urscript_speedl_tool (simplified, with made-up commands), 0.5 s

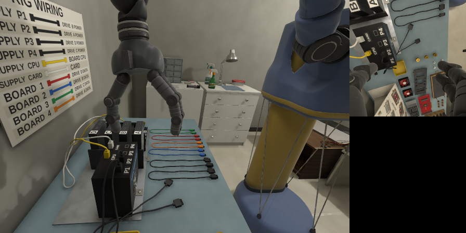R -57 168 322, 14 98 -16, 97 -17 -19, 127, tips 0 -76 177, 15 73 178, -15 73 178. Base. Camera 1231, 3 41 91, 100 -7 0

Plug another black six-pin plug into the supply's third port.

speedl(in_tool([0.076, 0.124, -0.010, -0.01, 0.17, -0.66]), a=5)
rq_move(98)
set_thumb([0.000, 0.023, 0.001])
set_index([0.000, -0.033, 0.000])
set_middle([0.000, -0.033, 0.000])
set_base([0.000, 0.000, 0.000])
